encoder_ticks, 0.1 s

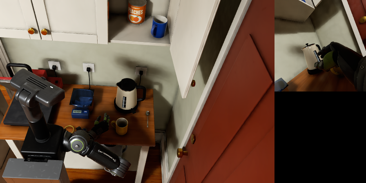R joints 143 121 -24 137 -72 88 -11, 376 -236 139, 98 0 -21, 8 -91 40, 27, tips 16 28 114, 26 72 114, 7 72 114, -12 46 64, -26 44 58. Torso joints 843. Camera -543 -367 1444, 66 -5 -75, 1 -100 8
3671,3421,1771,3606,1228,3052,1927,27,16,28,114,26,72,114,7,72,114,-12,46,64,-26,44,58,843

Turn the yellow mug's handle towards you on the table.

3660,3482,1743,3607,1203,3106,1977,28,16,29,114,26,72,114,7,71,114,-12,46,64,-26,44,57,843
